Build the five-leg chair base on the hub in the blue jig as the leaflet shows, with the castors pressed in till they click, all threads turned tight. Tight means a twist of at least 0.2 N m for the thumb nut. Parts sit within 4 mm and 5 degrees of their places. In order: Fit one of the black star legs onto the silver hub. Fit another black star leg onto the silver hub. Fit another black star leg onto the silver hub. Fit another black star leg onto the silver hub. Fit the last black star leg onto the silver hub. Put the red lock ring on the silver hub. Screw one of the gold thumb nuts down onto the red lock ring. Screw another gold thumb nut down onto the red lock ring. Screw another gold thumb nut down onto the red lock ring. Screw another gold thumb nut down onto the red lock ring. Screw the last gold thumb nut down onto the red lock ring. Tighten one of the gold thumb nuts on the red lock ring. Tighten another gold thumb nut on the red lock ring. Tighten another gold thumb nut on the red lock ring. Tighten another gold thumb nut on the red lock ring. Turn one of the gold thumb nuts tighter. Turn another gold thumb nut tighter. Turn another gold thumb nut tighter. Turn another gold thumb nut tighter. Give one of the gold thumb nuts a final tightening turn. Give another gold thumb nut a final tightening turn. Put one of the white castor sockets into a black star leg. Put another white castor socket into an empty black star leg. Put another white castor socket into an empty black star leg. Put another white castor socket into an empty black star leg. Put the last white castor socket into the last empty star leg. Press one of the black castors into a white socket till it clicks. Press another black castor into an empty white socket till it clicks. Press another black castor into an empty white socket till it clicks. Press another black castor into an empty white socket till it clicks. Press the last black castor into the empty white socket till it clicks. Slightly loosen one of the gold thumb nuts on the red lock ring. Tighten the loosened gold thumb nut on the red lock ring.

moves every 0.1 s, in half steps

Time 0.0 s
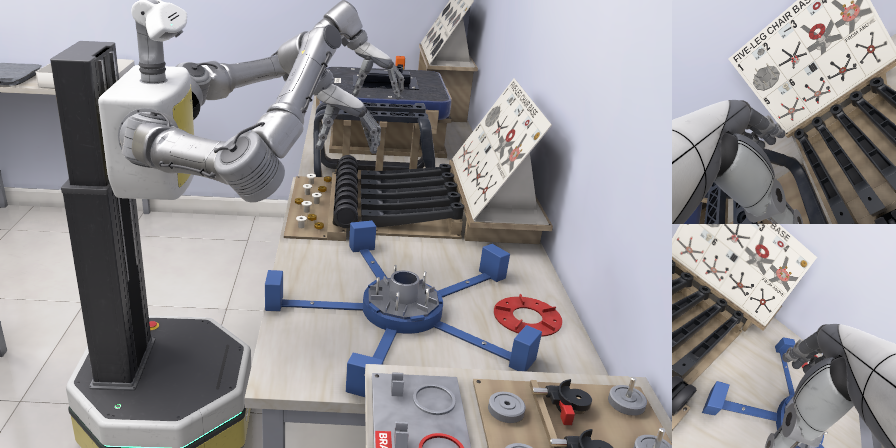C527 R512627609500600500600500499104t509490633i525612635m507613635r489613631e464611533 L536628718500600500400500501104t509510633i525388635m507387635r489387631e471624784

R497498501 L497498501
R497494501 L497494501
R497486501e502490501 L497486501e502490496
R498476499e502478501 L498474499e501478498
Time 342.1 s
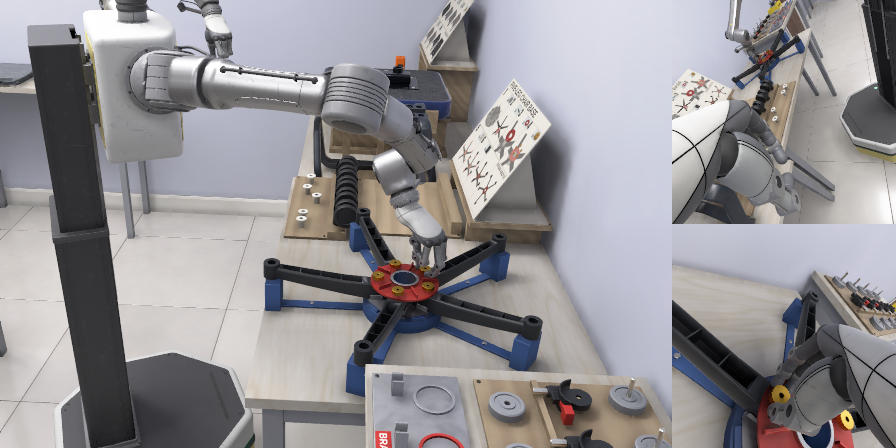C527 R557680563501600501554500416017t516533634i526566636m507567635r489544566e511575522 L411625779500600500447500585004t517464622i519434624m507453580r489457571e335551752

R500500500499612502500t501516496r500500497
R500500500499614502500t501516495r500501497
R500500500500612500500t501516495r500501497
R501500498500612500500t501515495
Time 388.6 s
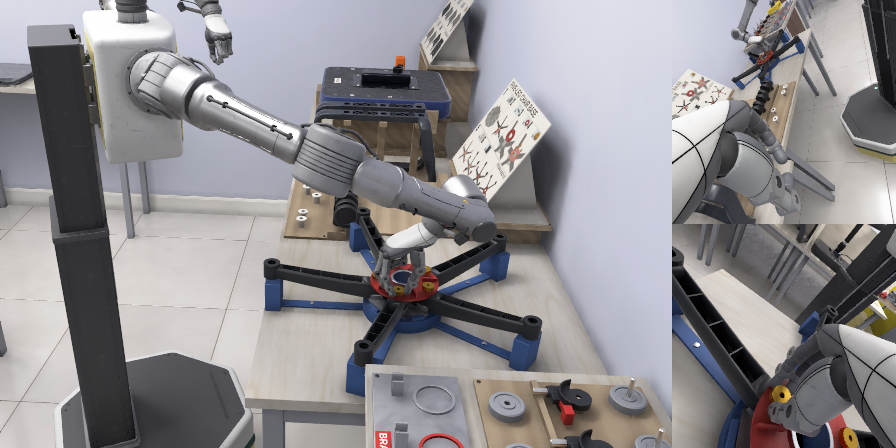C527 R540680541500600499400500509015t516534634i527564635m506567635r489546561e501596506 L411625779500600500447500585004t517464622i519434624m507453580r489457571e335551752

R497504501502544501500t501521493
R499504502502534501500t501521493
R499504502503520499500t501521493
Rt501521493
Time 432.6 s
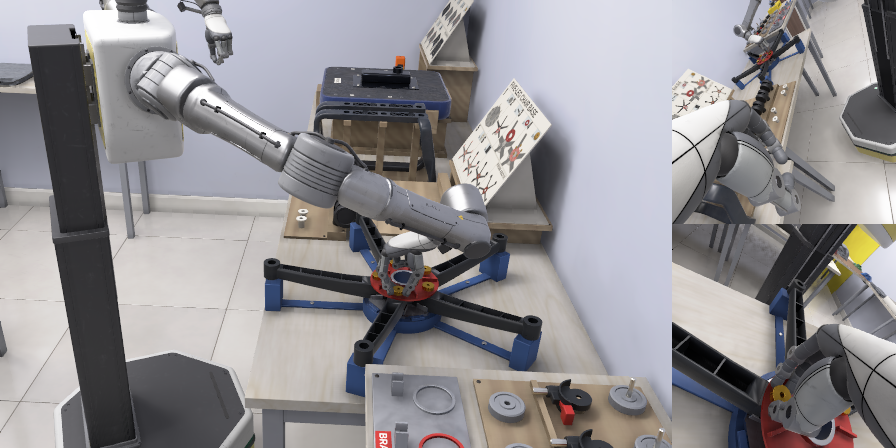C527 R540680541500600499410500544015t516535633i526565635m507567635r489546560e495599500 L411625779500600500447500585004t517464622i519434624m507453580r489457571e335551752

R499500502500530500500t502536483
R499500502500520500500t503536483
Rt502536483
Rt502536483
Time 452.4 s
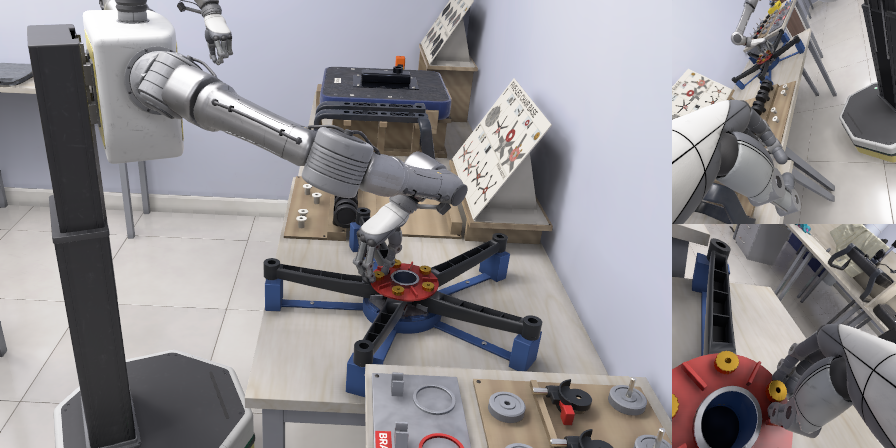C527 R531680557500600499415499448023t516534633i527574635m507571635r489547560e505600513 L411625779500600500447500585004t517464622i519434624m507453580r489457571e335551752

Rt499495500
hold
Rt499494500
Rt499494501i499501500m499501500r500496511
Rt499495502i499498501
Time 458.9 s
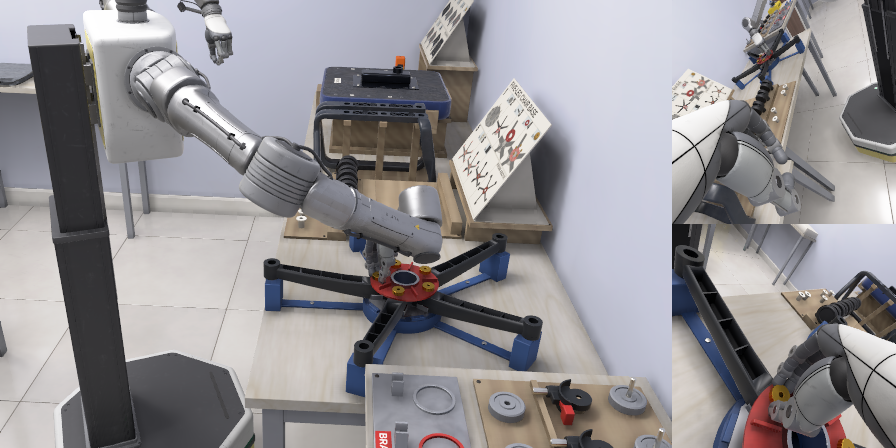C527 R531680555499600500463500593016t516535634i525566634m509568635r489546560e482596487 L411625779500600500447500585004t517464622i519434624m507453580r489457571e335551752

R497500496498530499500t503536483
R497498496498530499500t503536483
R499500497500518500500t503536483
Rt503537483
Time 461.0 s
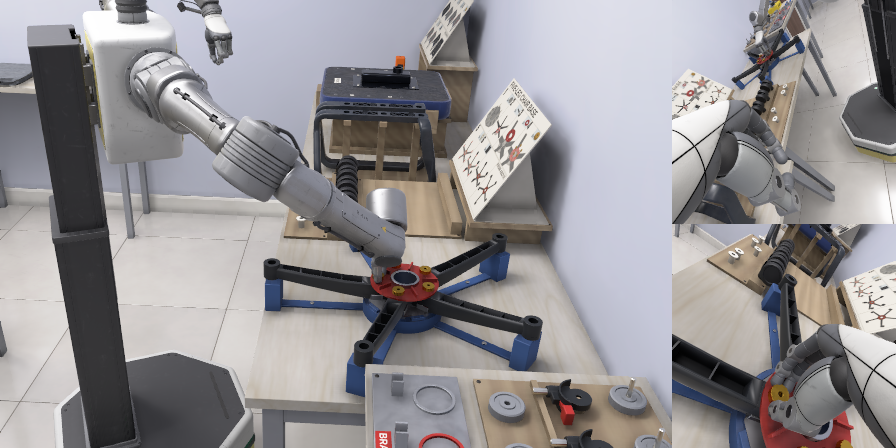C527 R531680554500600500522500598016t516535633i527566634m510568635r489546560e473587481 L411625779500600500447500585004t517464622i519434624m507453580r489457571e335551752

Rt505536483
Rt505536483
Rt505536483
Rt504528489i497490497m496482492
R497498496t501510497i499496499m498494498
Rt500499500i500501500m501500500
R499496497m501500500
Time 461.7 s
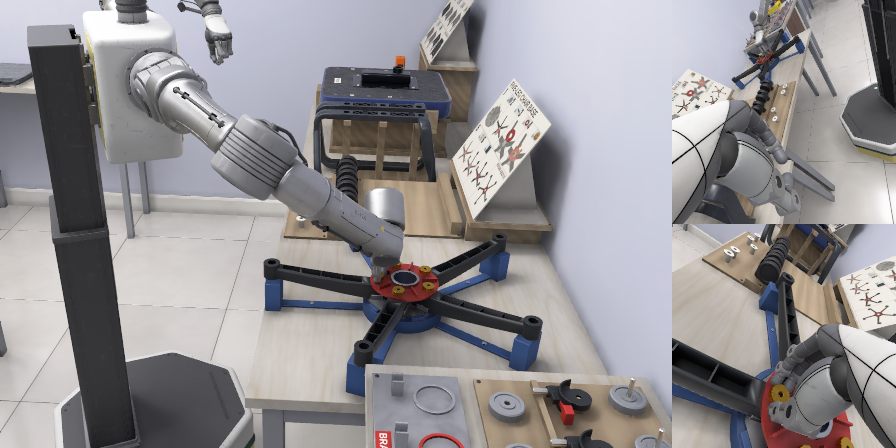C527 R531680554500600500523500597019t516534634i528568635m510570636r489546560e473586481 L411625779500600500447500585004t517464622i519434624m507453580r489457571e335551752

R499492497499500502500t500499500i500501500m501500500
R499476497499494502500t500499500m500499499
R502462496500484500500t500497500i500502500m500501499
R509468496500456500500t499494500i499505500m499503498r500499503
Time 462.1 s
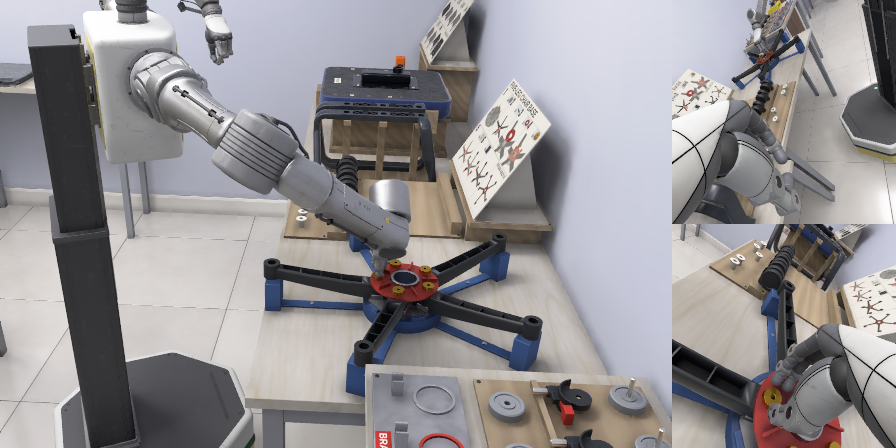C527 R531675554500600500514500599022t516532634i528570635m511571636r489546560e473584481 L411625779500600500447500585004t517464622i519434624m507453580r489457571e335551752

R517486494500426500500i499505500m498504499r500498506
R522498494500410500500m497502500r500497507
R524500493500404500500i499500500r500498507
R523500492499404502500
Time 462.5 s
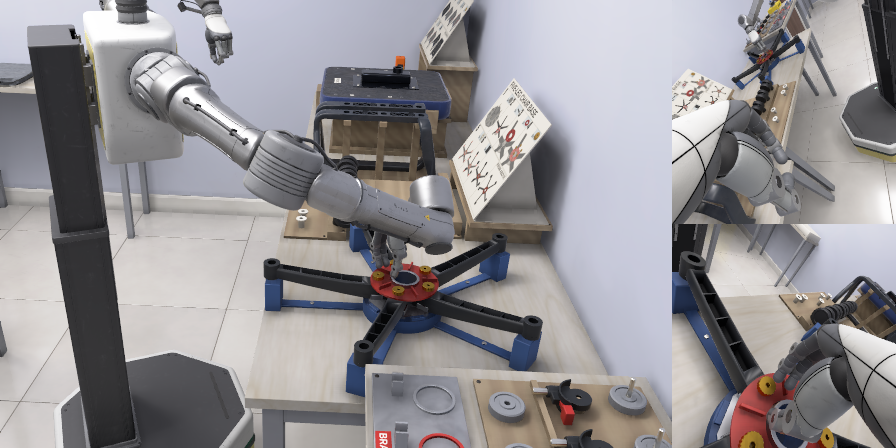C527 R536674552501600501450500587030t515528634i526573635m508574635r489543569e483594488 L412625779500600500447500585004t517464622i519434624m507453580r489457571e336551752

R522498494497404501500r500500503
R521498495497404501500
R522496494497402501500
R522498494497402501500r500500501
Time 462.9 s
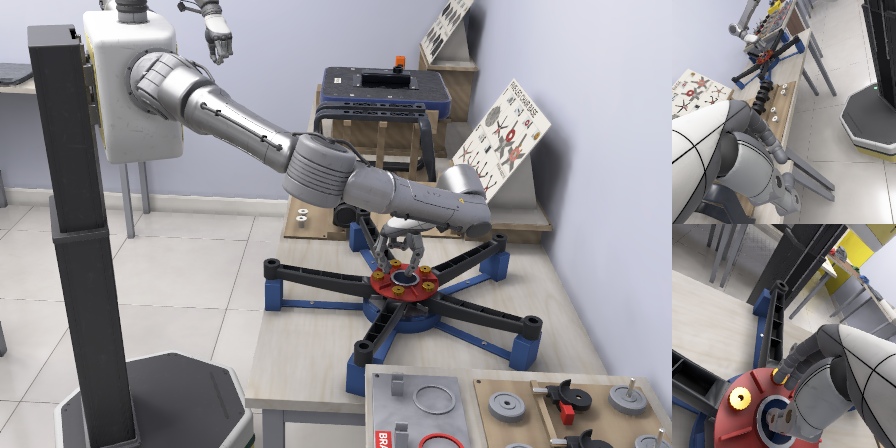C527 R541674551500600501405500533030t515527634i526573635m507574635r489543571e497599502 L411625779500600500447500585004t517464622i519434624m507453580r489457571e335551752

R522498494496404500500
R522498494496402500500
R522498494496402500500e539478553
R522498494497404501500e531464542
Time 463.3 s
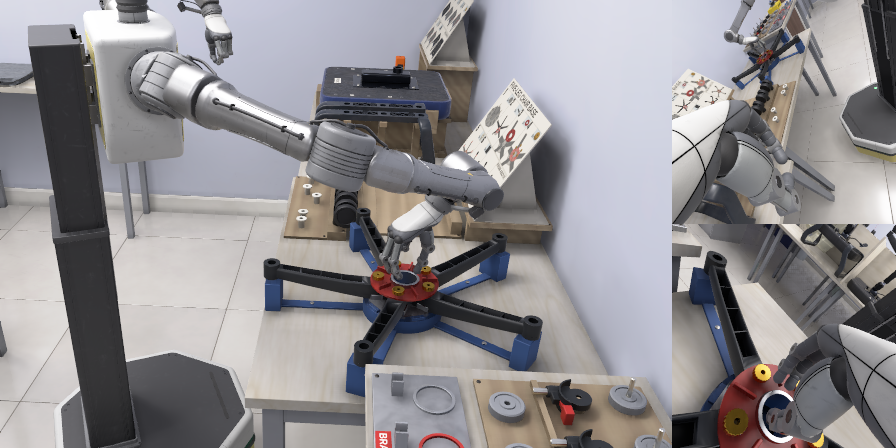C527 R546674549500600501407500462030t515527634i526573635m507574635r489543571e506597513 L411625779500600500447500585004t517464622i519434624m507453580r489457571e335551752

R523498492498404499500e526462532
R523498492498404499500
R523498492498402499500
R521498491498402499500
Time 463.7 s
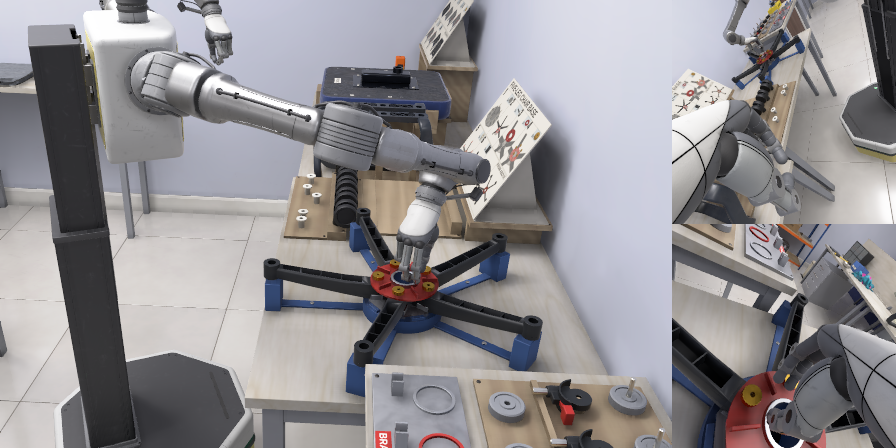C527 R551674548500600500455500411030t515527634i526573635m507574635r489543571e508590517 L411625779500600500447500585004t517464622i519434624m507453580r489457571e335551752

R521498491498404499500
R520498493498408499500
R519500494501414498500
R515512494501432498500
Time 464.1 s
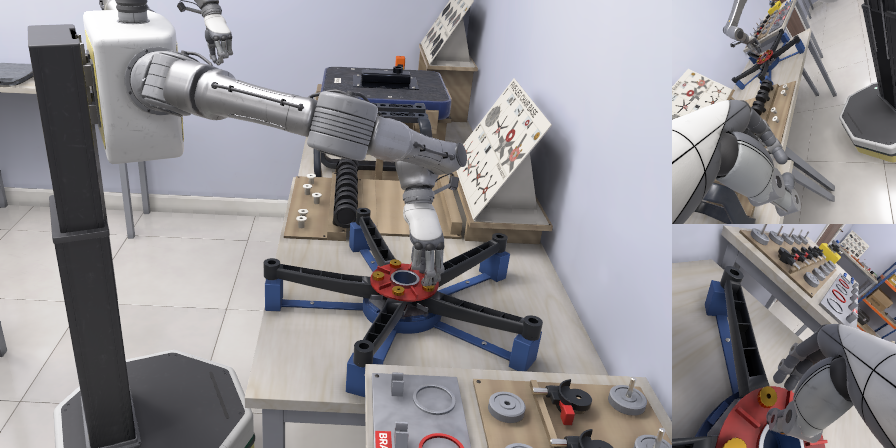C527 R555674546500600500518500402030t515527634i526573635m507574635r489543571e506583512 L411625779500600500447500585004t517464622i519434624m507453580r489457571e335551752

R509522496501454498500
R504528497500476500500
R501528498
R498516499
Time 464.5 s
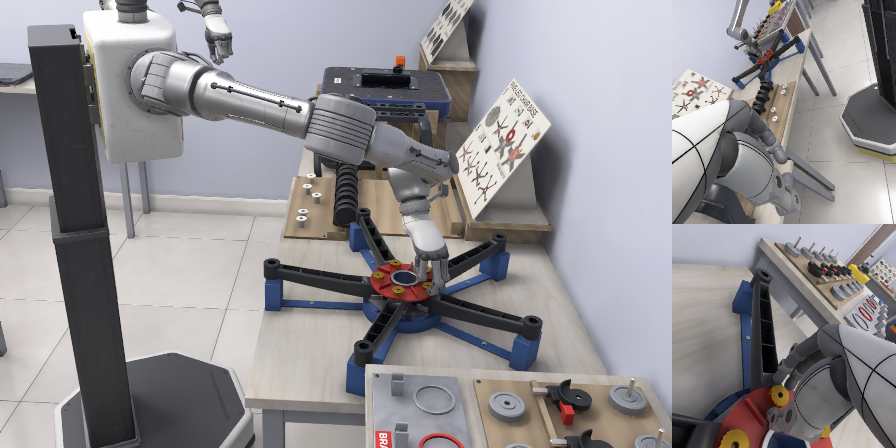C527 R557680546499600500533500406029t515529633i526573635m507574635r489543571e505584511 L411625779500600500447500585004t517464622i519434624m507453580r489457571e335551752

R498504499t500500501
Rt500499501
Rm499499500
Rt500500501m499498500
Rt500503500i500496500m500495500
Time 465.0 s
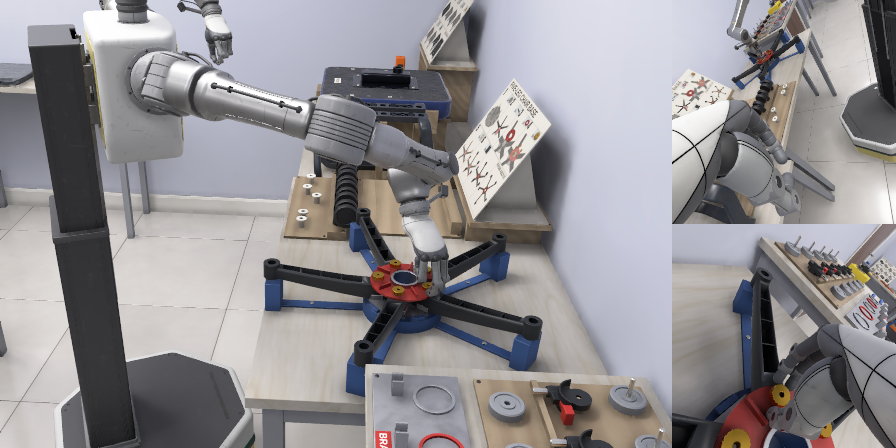C527 R557680546500600500533500405027t515529634i526573635m507573635r489543571e505584511 L411625779500600500447500585004t517464622i519434624m507453580r489457571e335551752

Rt501504500i500493501m500492500
Rt501505500i500490501m500495500
Ri500499500m500500499
Rt500501500i499498499m500498499
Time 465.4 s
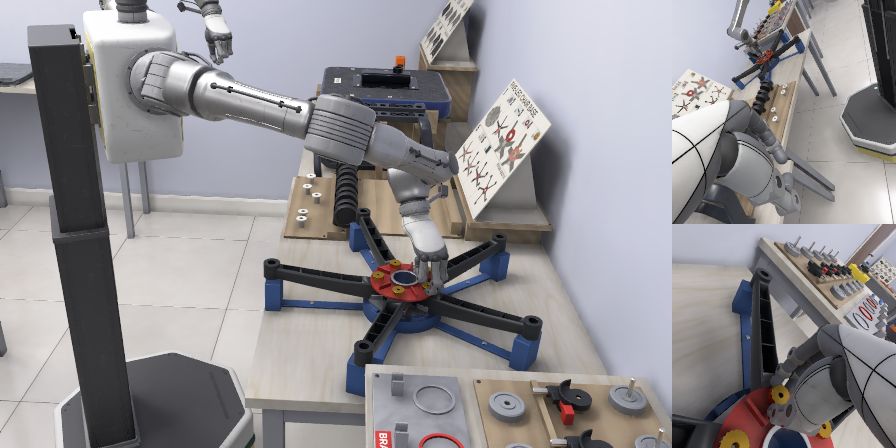C527 R556680546500600500533500405019t516533635i527567636m507569636r489543571e505584511 L411625779500600500447500585004t517464622i519434624m507453580r489457571e335551752

Rt501515496i498491497m500491497r500500498
Rt503528489i497482494m499484494r500500497
Rt505538481i496477491m499479490r500500497
Rt504537482m499481491r500500497
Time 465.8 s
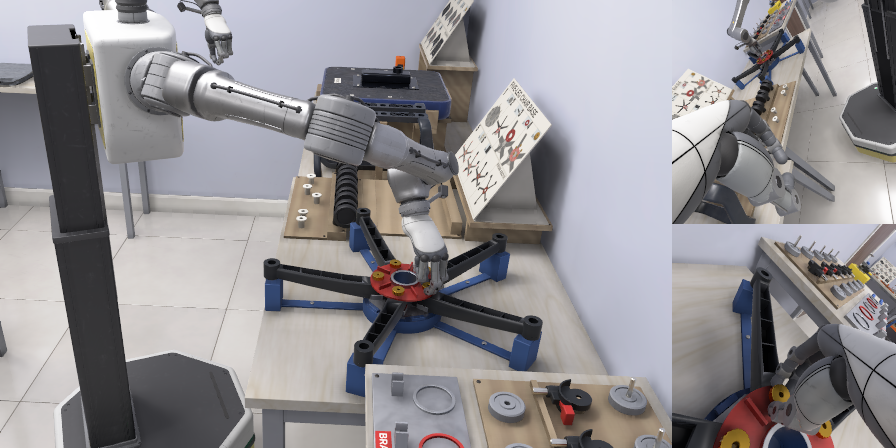C527 R556680546500600500533500406015t516535634i526566636m507567635r489543569e505585511 L411625779500600500447500585004t517464622i519434624m507453580r489457571e335551752

Rt504537482i496478491m499480491r500500497
Rt504537482r500500497
Rt504536483m499481491r500500497
Rt504534484i494481492m499482491r500501497
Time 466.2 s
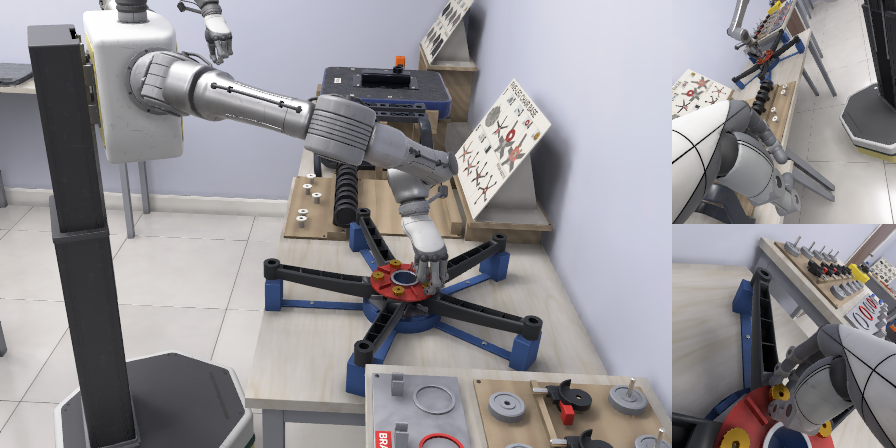C527 R556680546500600500533500405014t516536634i528565635m506566635r489543565e505585511 L411625779500600500447500585004t517464622i519434624m507453580r489457571e335551752

Rt503531486i494483493m499484492r500501497
Rt503529487i495483494m500485493r500501497
Rt503529488r500501498
Rt502529488i497483494
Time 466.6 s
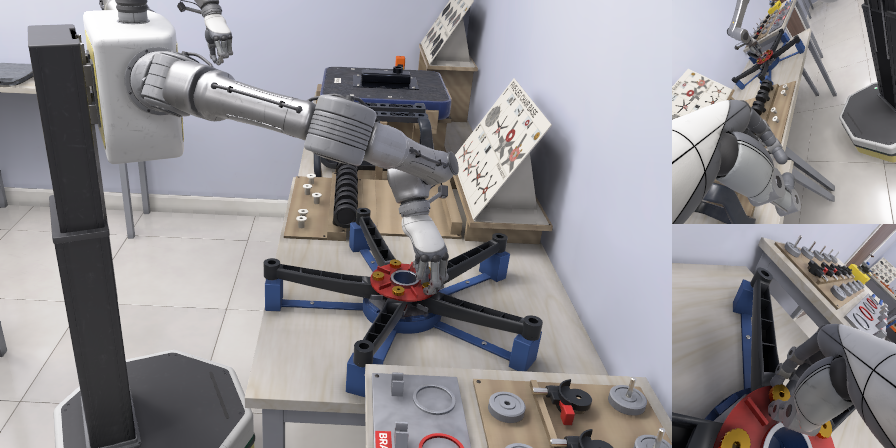C527 R556680546500600500533500406014t516535634i526566636m506566635r489544562e505585511 L411625779500600500447500585004t517464622i519434624m507453580r489457571e335551752

Rt502529489m500486494r500502499
R497500496t502528489
Rt502527489i496484494
Rt502527489i496485494m500487494
Rt502526489
Rt502527489
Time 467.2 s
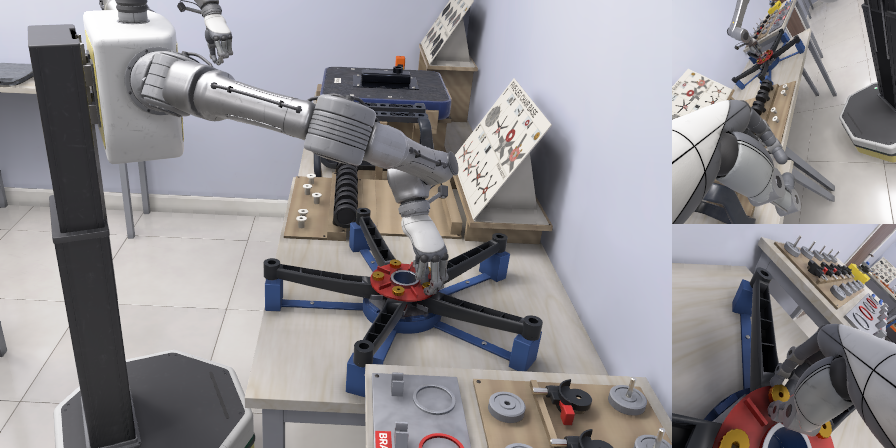C527 R556680546500600500533500406014t516535634i527565635m507566635r489546560e505584510 L411625779500600500447500585004t517464622i519434624m507453580r489457571e335551752

Rt502529488i496484494m499486494
Rt503531487i496483493m499485493
R497500496t503532486
Rt503532486
Rt503532486
Rt503532486
Rt503532486
Rt503532486
R496500495t503532486
Rt503531487
Rt503531487
Rt503531487
Rt503531487
Rt503531487m499486494
R494500494t503531487
Rt503531487
Rt503531487
R493500492t503531487
Rt503531487i495482493
Rt503531487
Rt503531487
Rt503531487
Rt503531487
Rt502531487
R491500491t502531487
Rt502531487
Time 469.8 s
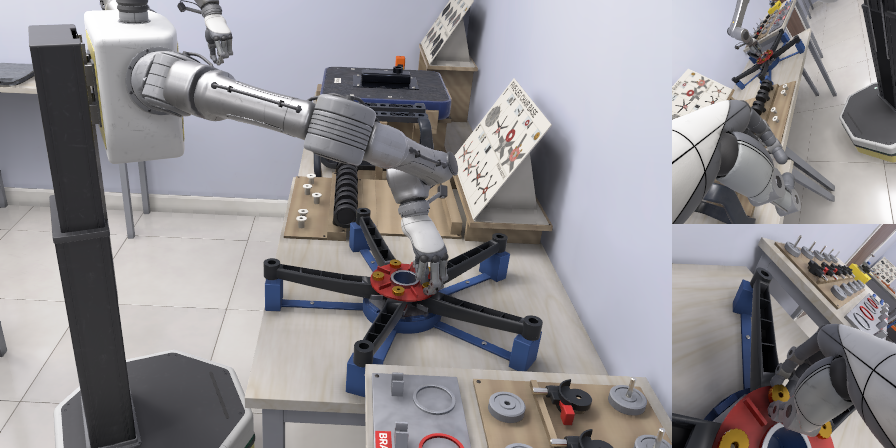C527 R556680546500600501533500406015t516535634i527566636m506565635r489546560e504584510 L411625779500600500447500585004t517464622i519434624m507453580r489457571e335551752

Rt502531487
Rt502531487
Rt501524491i497486495m500490496
Rt500508498i499495499m500497499
Rt500499500i500501500m500501500
hold
Ri499501500m500501500
Rt500501499i499500499m500502500
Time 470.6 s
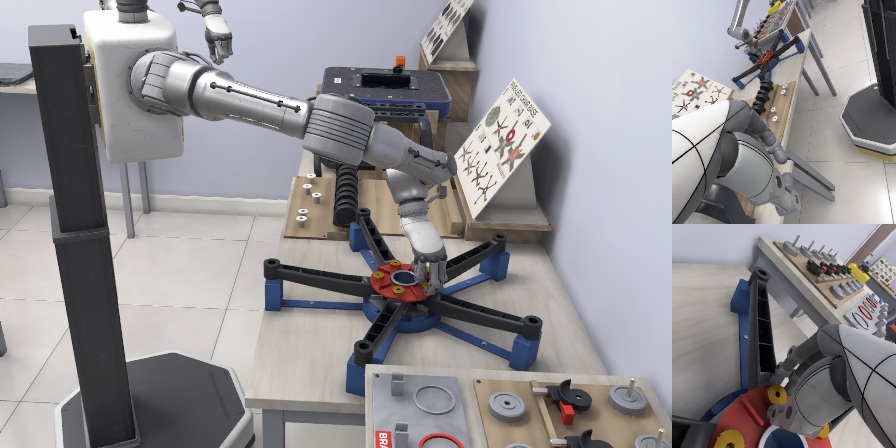C527 R556680545500600500533500405020t515531634i527568636m506566635r489546560e504584509 L411625779500600500447500585004t517464622i519434624m507453580r489457571e335551752

Rt500499499i500502499m500503500
Rt500497499i499505499m500505500r500499503
Rt499497500i499505500r500498506
Rt499497501i499503500r500497507
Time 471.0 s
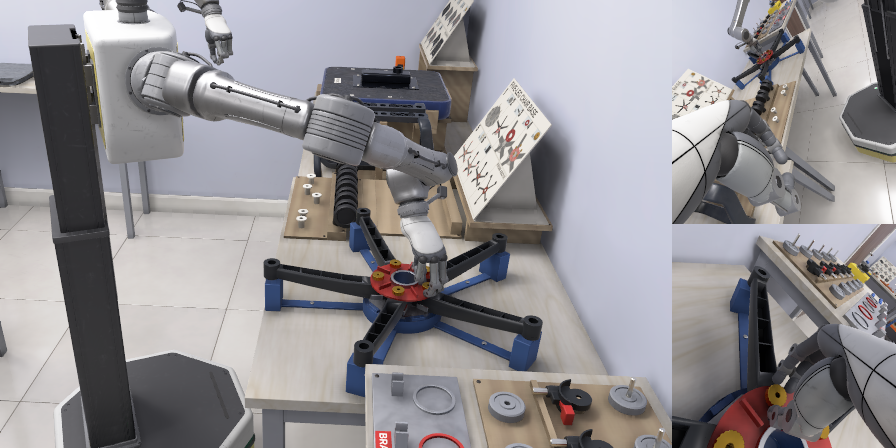C527 R556680545500600500533500405025t515530633i526572635m506571635r489545563e504584509 L411625779500600500447500585004t517464622i519434624m507453580r489457571e335551752

Rt499497501i499500500r500498507
Rt499497501i500499500
Rt499496501r500500503
hold
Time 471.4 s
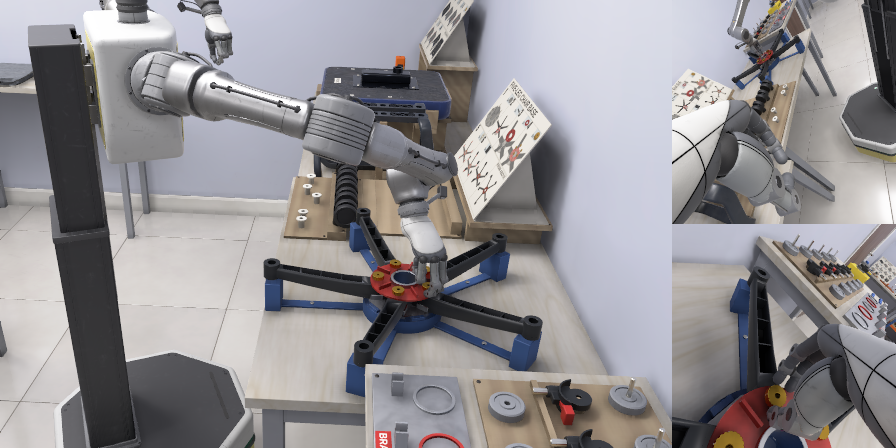C527 R556680545500600500532500405026t515530634i526572635m506572635r489543571e504584509 L411625779500600500447500585004t517464622i519434624m507453580r489457571e335551752

Rr500500501
R497500501t499496501
R501500503
R503500506t499495501
hold
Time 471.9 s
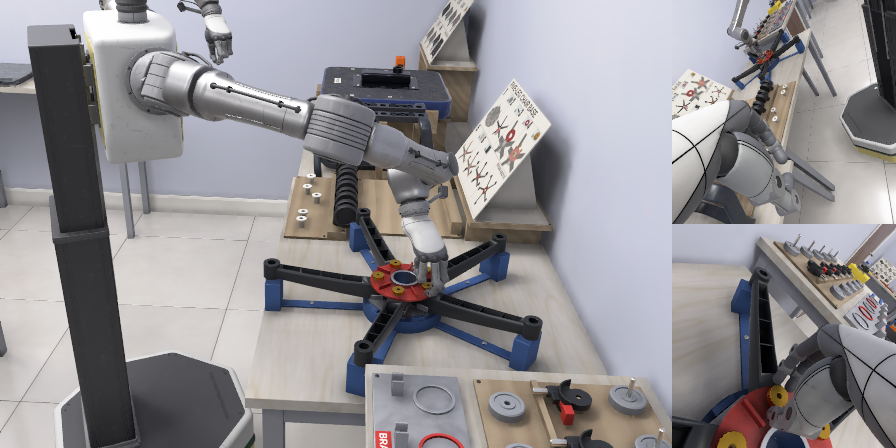C527 R556680545500600500533500405026t515530634i526572635m506572635r489543571e505584510 L411625779500600500447500585004t517464622i519434624m507453580r489457571e335551752

hold
hold
hold
R499498502t500499500i500499500m500499500
Rt501504500i500496500m500495500
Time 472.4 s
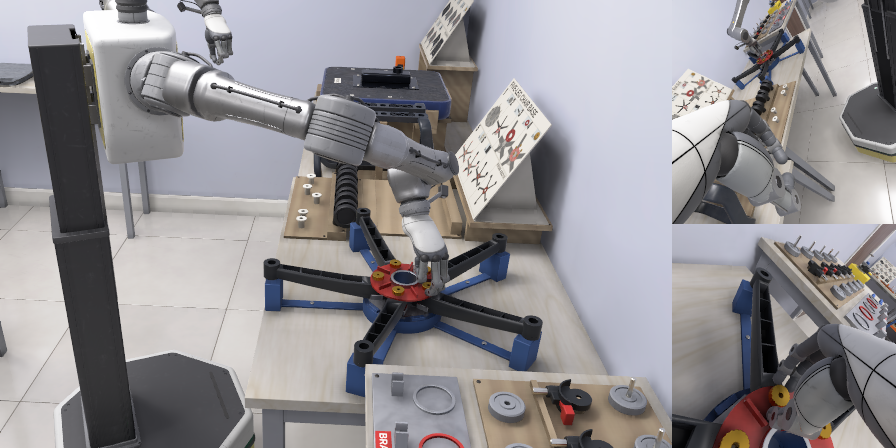C527 R556680546500600500533500406026t515529634i526572635m506571635r489543571e505584510 L411625779500600500447500585004t517464622i519434624m507453580r489457571e335551752

Rt501508500i500492500m500492500
Rt502510500i500490500m500496500
R498500499t500502499i499500499m500500499
Rt501510496i498498498m500496497r500500498
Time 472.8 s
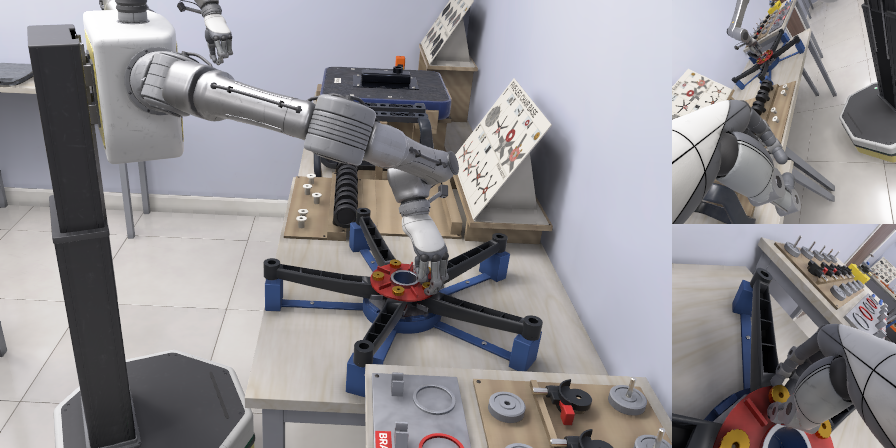C527 R556680546500600500533500406019t516534635i526568636m506569635r489543571e505584511 L411625779500600500447500585004t517464622i519434624m507453580r489457571e335551752

Rt502518492i498493496m500491495r500500497
R498498499500502500500t501514495i499493498m500492497r500500497
R499498497500514500500t501513496i499492498m500492497r500500497
R499498497501528498500t500513496r500500497
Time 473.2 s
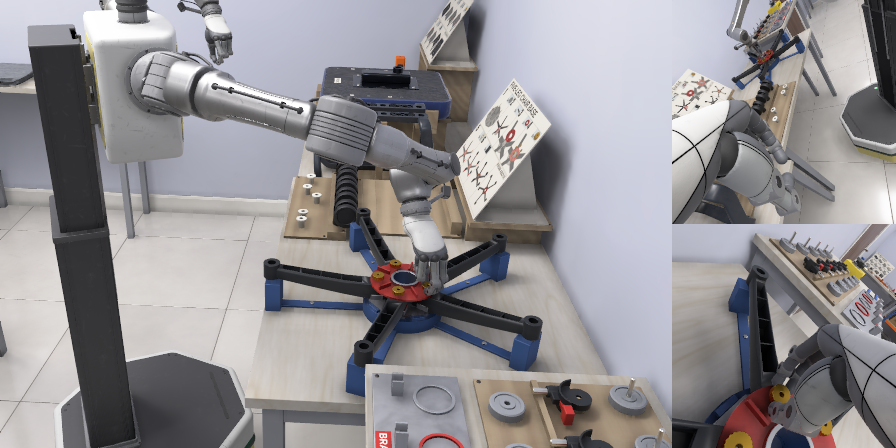C527 R557680546500600500526500403017t516535633i526568635m506568634r489543567e505585511 L411625779500600500447500585004t517464622i519434624m507453580r489457571e335551752

R498498499501536498500t501514496r500500497
R498498499500538500500t501514496r500500497
R498498499499536502500t501514496r500501497
R498498499500536500500t501514496i499494498m500493498r500501497
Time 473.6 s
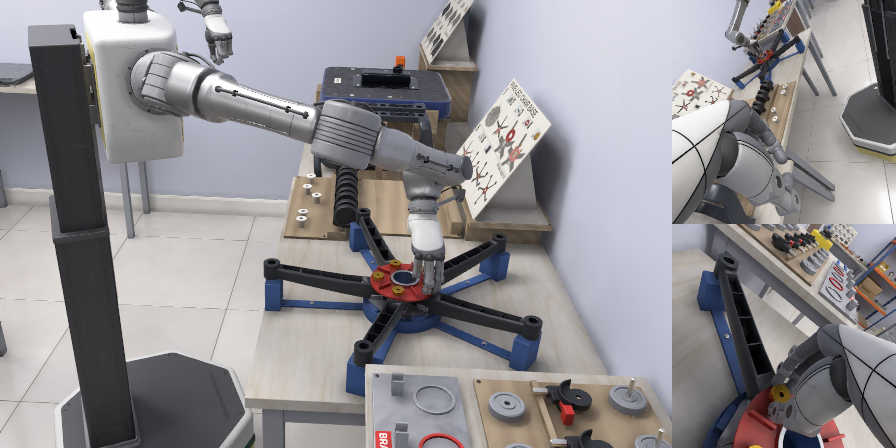C527 R557680546500600500499500400017t516535633i526568635m507568634r489544563e507588515 L411625779500600500447500585004t517464622i519434624m507453580r489457571e335551752

R499498497500536500500t501515496i498493498m500492498
R498498499500536500500t501518494i498492497m500491497r500501498
R498498499500536500500t501520493i498491497m499490496
R498498499500536500500t501521493i498490497r500501499
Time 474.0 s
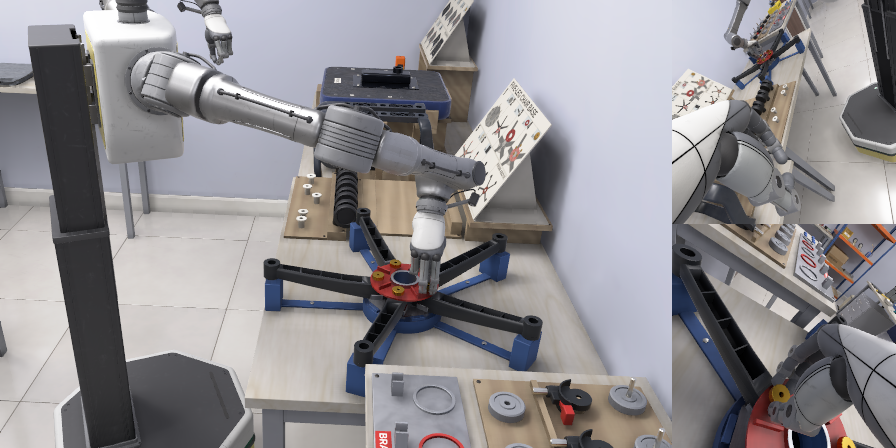C527 R557680546500600500473500404016t516535634i526568635m506567635r489545561e509591518 L411625779500600500447500585004t517464622i519434624m507453580r489457571e335551752

R499498497500538500500t501521493r500502499
R499498497500538500500t501521493m500490496
R499498497500536500500t501521492
R496498498500536500500t501521492
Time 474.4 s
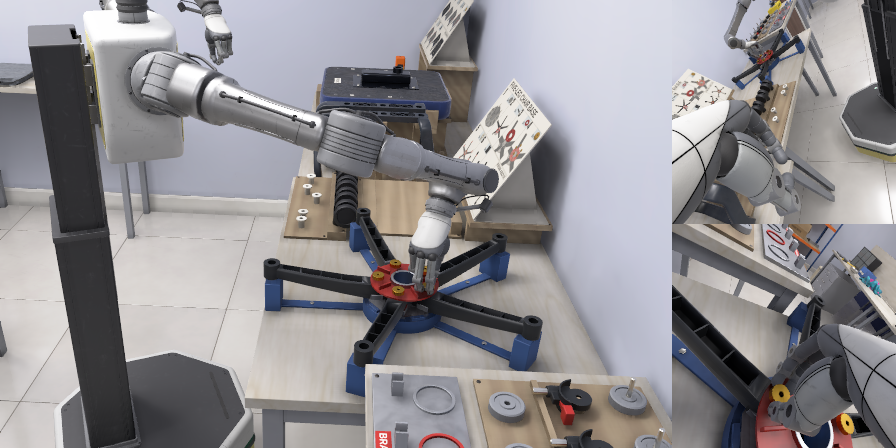C527 R557680546500600500448500415016t516535634i526568635m507567635r489547560e510594520 L411625779500600500447500585004t517464622i519434624m507453580r489457571e335551752

R497498496500538500500t501521492
R499498497500538500500t501521492
R500500496500538500500t501522492m500491496
R500498496501534498500t501522492
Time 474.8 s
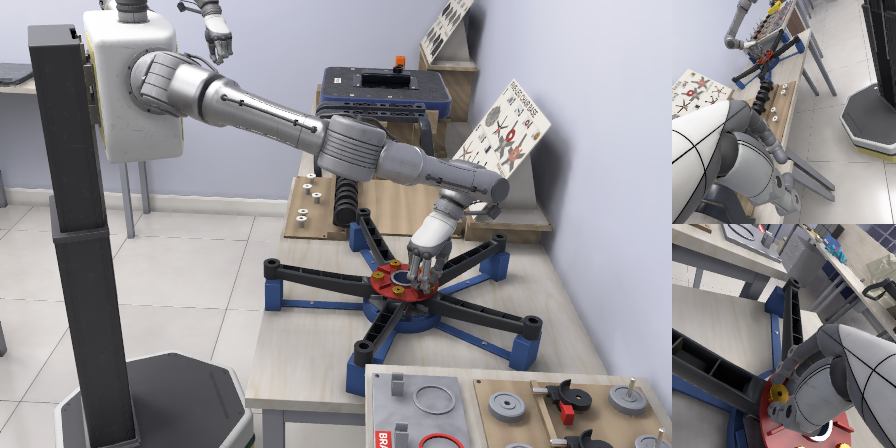C527 R556680546500600500427500432017t516534634i526568635m507567635r489547560e511597522 L411625779500600500447500585004t517464622i519434624m507453580r489457571e335551752

R500498496501522498500t501522492
Rt501522492
Rt501522492
Rt501522492
R499500497500502500500t502526490i497488496m499488495
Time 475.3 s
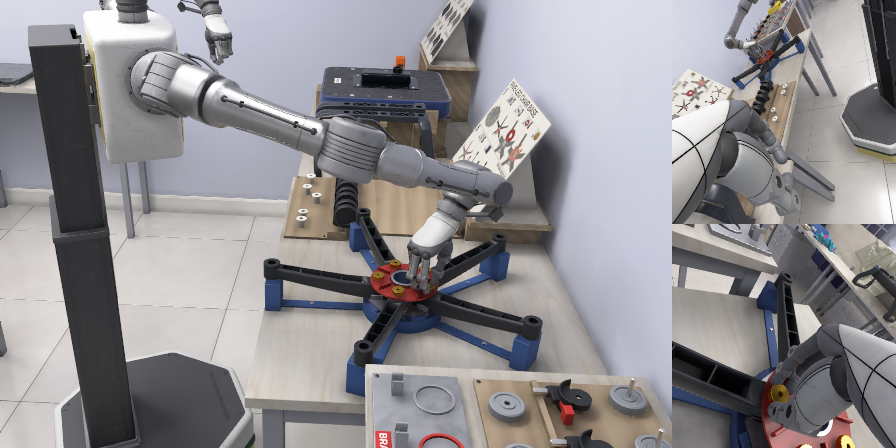C527 R557680546500600500423500437017t516534634i526567635m507567635r489547560e511598522 L411625779500600500447500585004t517464622i519434624m507453580r489457571e335551752

R499500497500514500500t504535484i497483493m499484492
R497498496500524500500t504536483m499483492
R497498496500530500500t504534485
R497498496500528500500t504535484i496484494m499483493
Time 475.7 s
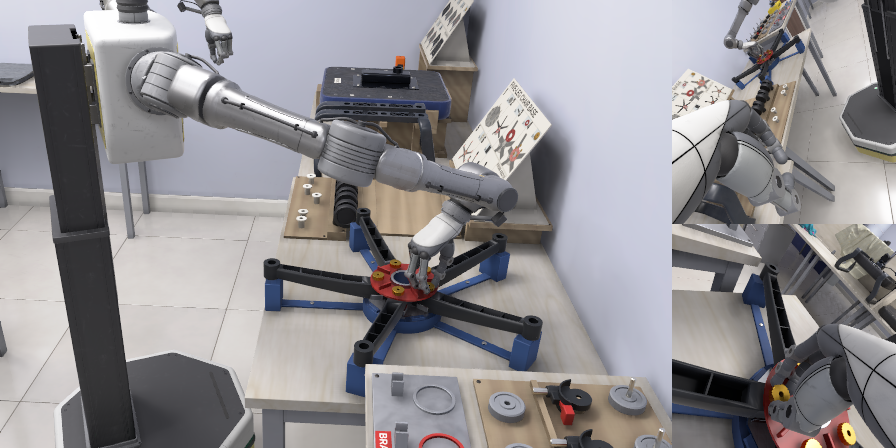C527 R557680546500600500413500451014t516535633i527565634m507567634r489547560e511599523 L411625779500600500447500585004t517464622i519434624m507453580r489457571e335551752

R497498496500518500500t504537483i495483494m499482492
Rt504537483
Rt504537483
Rt504537482
R496498498500504500500t504537482
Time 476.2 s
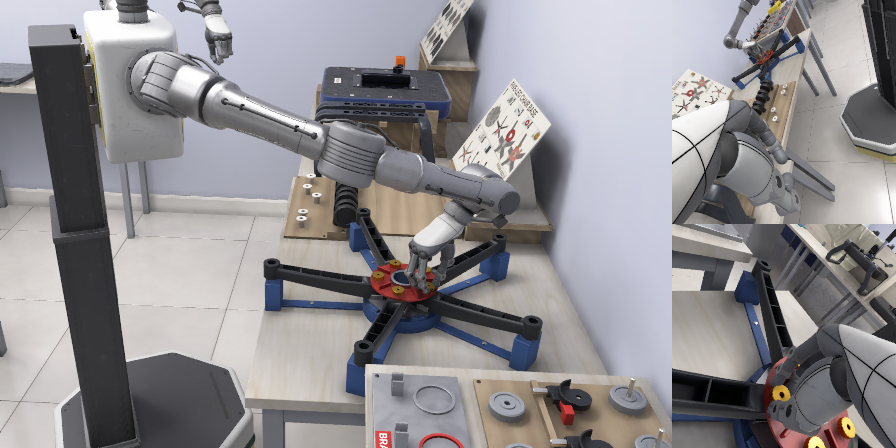C527 R557680546500600500411500455014t516535634i526565635m506566635r489547560e511600523 L411625779500600500447500585004t517464622i519434624m507453580r489457571e335551752

R496498498500514500500t504537482
R496498498500524500500t504537482
R496498498500530500500t504537482
R496498500500530500500t504537482
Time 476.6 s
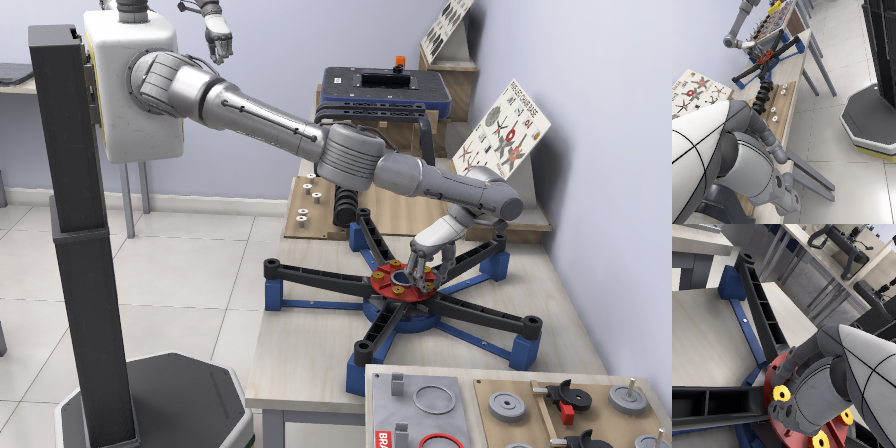C527 R557680545500600499405500468014t516535634i526565635m506567635r489547560e510601523 L411625779500600500447500585004t517464622i519434624m507453580r489457571e335551752

R496498500501520498500t504537482
Rt504537482
Rt504537482
Rt504537482
R497498501500504500500t503537482
